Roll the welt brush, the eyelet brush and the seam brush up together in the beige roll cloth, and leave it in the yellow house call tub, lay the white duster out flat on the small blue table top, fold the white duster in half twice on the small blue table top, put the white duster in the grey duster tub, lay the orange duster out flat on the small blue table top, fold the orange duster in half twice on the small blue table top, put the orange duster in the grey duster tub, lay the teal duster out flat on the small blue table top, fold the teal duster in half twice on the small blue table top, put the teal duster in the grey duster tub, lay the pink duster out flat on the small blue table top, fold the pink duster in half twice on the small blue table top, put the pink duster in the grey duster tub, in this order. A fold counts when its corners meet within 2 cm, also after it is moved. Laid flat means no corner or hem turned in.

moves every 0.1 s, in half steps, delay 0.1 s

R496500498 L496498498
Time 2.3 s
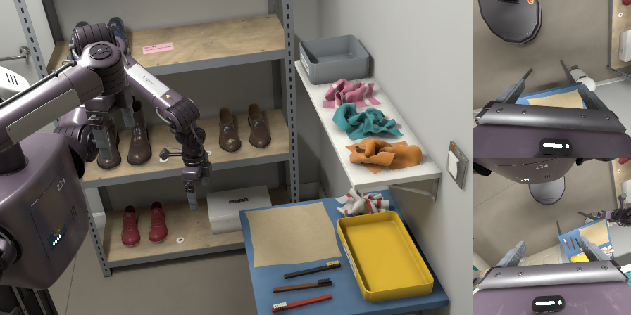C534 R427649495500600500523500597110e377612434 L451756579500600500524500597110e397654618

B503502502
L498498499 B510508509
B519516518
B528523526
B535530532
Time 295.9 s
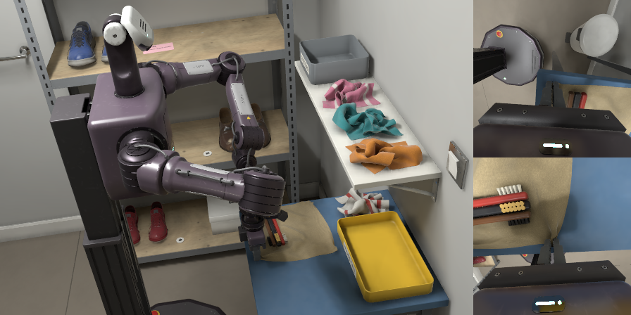C534 R490798553500600500515500401006e498687492 L485798605500600500599500515002e477697671

hold
hold
R500496500 L500498502
R504490500 L504490502
R510482501 L508484501
R512478501 L508480501
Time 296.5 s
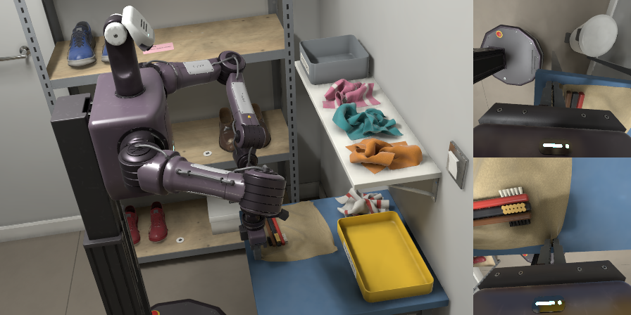C534 R491796553500600500515500401006e497686492 L487796606500600500599500515002e477696672

R512478501500500504500 L510478501502500502500
R512480501499500508500 L512480501502500504500
R516484500499500512500 L516484502499500508500
R518486502498500516500 L518486502499500512500
R518488504498500518500 L518488502498500514500
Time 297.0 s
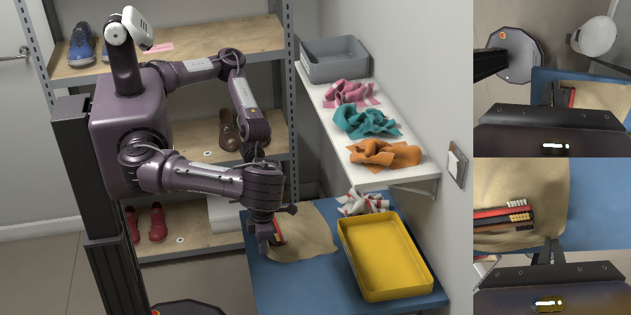C534 R496792554491600499515500401006e498683492 L491792606494600499599506515002e477693671

R516492502498500518500 L516492502498500514500
R518498502498500520500 L516496502498500516500
R518500502497500522500 L518496502498500518500e515488478
R518498502498500520500 L520498502498500518500e517482472
R518500502498500518500 L520498502498500516500e518486470
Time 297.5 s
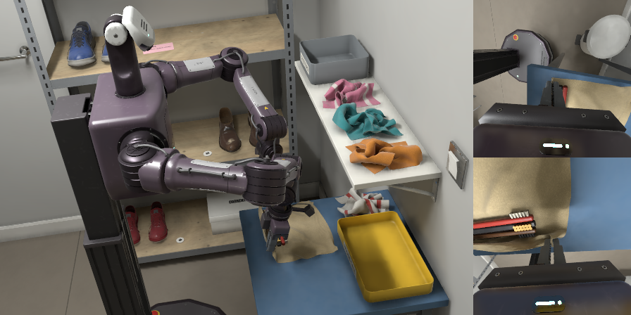C534 R501791554472596496515501401006e500684498 L496791607478597498596522515002e480690666

R516504502498500516500 L516500502498500514500
R514506502498500514500 L514504504499500512500
R514510502498500514500 L510510501499500510500
R512516501499500512500 L510514501499500508500e514500469
R508514501499500508500 L508514501499500506500e513498471
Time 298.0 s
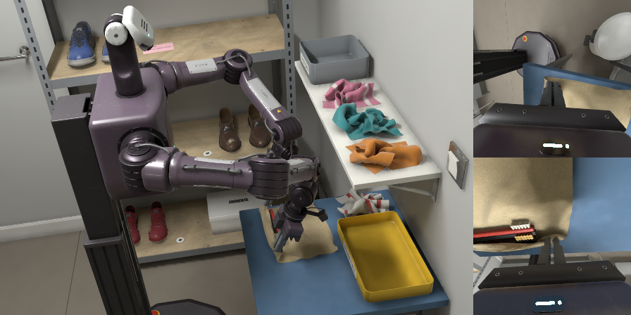C534 R506793555458591495515502401006e501687507 L501793608467594496593534515002e484690660

R506510501500500504500 L506510501500500504500e511500477
L502506502e508502485
R498500500 L498502502e503500492
R498500500500500500500
R498500500
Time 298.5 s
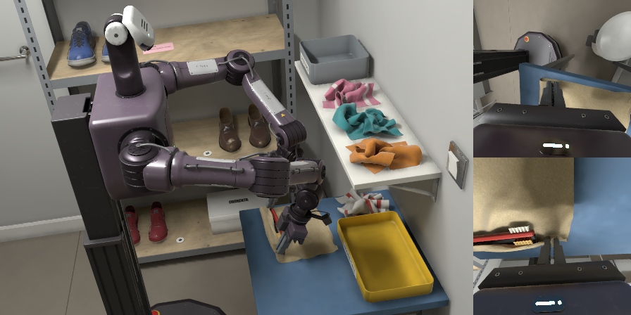C534 R507795555456590495515502401006e502688509 L502794608465594496592535514002e485689657

hold
R498498500500500500510 L498498500500500500506
R498498500500500500504
R498498500500500500512 L500498500500500500511
L502498500
R498498500500500500521 L502498500500500502514
L504498500
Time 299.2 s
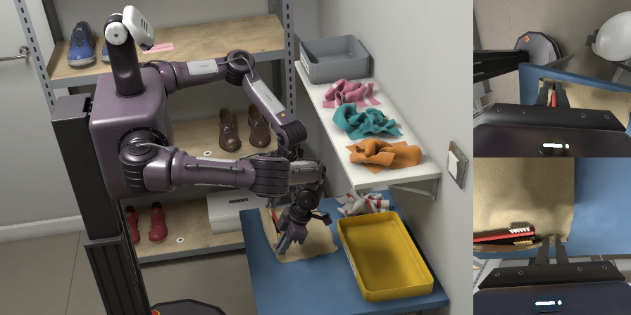C534 R507795555456590495515502401009e502688509 L503794608464593496592536514020e485689657

R498496498500502498522 L506498501500500500503
R500496498 L508498501500500498500
R502494500500500496500 L510498501500500496500
R504492500501498492500 L518498502501500492500
R506488499501500488504 L524498505501500490503
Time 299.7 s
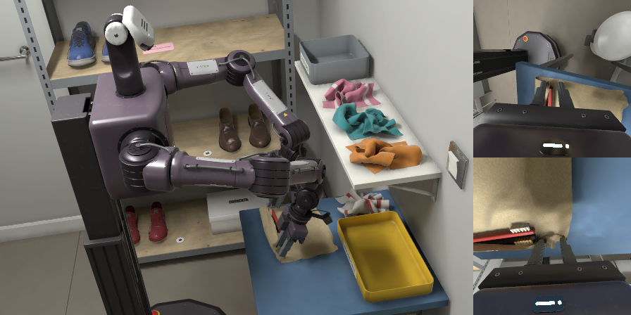C534 R508794555459591495515502401031e502687507 L506794608467594496593533515023e485689656

R506486499502500484500 L524498505502500486500
R506486497500502482500 L520498504502500484500
R508482487500506480500 L513492508500506484500
R509478473501512478500 L509486511500512482500
R512476463499518476500 L506480515500518482500
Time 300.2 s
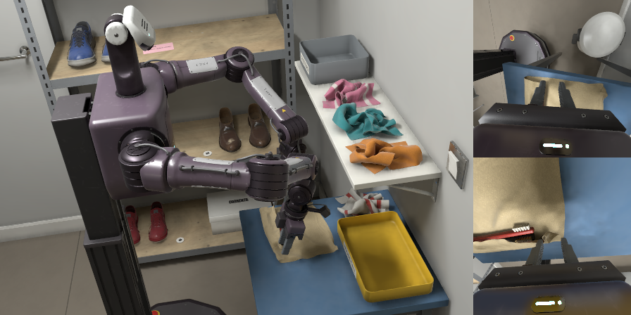C534 R511789552476597497510500401035e499682497 L512793610481598498598519511026e484686660

R511478459499520476500 L504476517498520484504
R509480461501520478500 L502478516498520486500
R506484466500516484500e481484459 L500482514499516488500
R504490480499510492500 L499488508499510492500
hold
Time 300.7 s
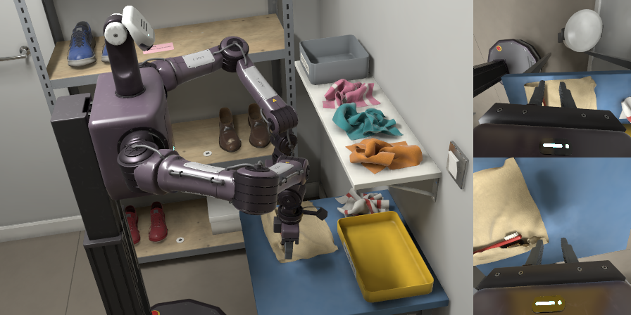C534 R513785543493600500494499400035e494678484 L512788613493600499600507495030e481681667

L500500502
hold
hold
hold
hold
